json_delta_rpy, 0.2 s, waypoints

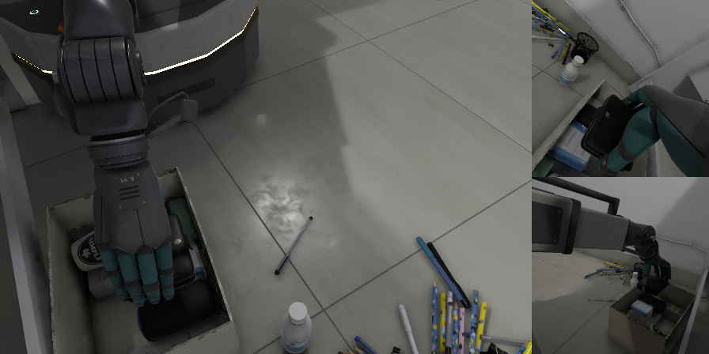R 713 -200 187, -4 -14 -99, 98 -18 -2, 93, tips 16 -11 121, 21 102 120, 4 101 123, -13 101 119, -28 96 102. Camera 992 -187 622, -56 31 -77, 51 86 -2

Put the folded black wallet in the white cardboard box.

{"arm": {"position": {"x": -0.6, "y": 0.9, "z": -2.4}, "rotation": {"roll": -0.1, "pitch": 0.0, "yaw": 0.1}, "grip": 0.89, "thumb": {"thumb_x": -2.9, "thumb_y": 12.1, "thumb_z": 1.0}, "index": {"index_x": -0.7, "index_y": -8.9, "index_z": 2.0}, "middle": {"middle_x": 0.5, "middle_y": -7.8, "middle_z": 0.8}, "ring": {"ring_x": 0.7, "ring_y": -5.4, "ring_z": 1.1}, "little": {"little_x": 0.0, "little_y": -0.1, "little_z": 0.1}}}
